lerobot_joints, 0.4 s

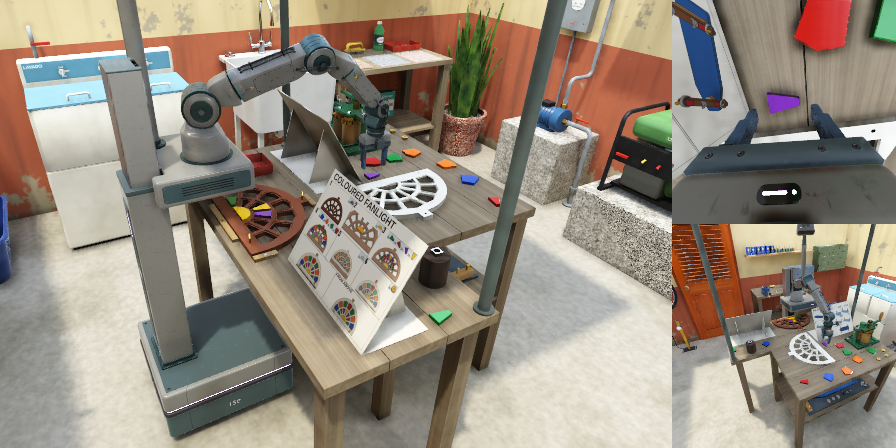R joints 15 64 21 74 -27 46 -73, 682 -35 57, 0 0 -100, 100 -6 0, 76. Torso joints 615. Base. Camera -327 -1471 870, 43 73 -53, 87 -50 3
{"j1.pos": 15.2, "j2.pos": 64.2, "j3.pos": 20.9, "j4.pos": 74.3, "j5.pos": -26.9, "j6.pos": 46.0, "j7.pos": -73.0, "grip.pos": 69, "t1.pos": 614.6, "forward.pos": 0.0, "left.pos": 0.0, "turn_left.pos": 0.0}

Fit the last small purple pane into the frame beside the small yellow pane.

{"j1.pos": 15.1, "j2.pos": 64.9, "j3.pos": 20.6, "j4.pos": 74.2, "j5.pos": -27.1, "j6.pos": 45.3, "j7.pos": -72.9, "grip.pos": 69, "t1.pos": 614.5, "forward.pos": -0.1, "left.pos": 0.0, "turn_left.pos": 0.0}
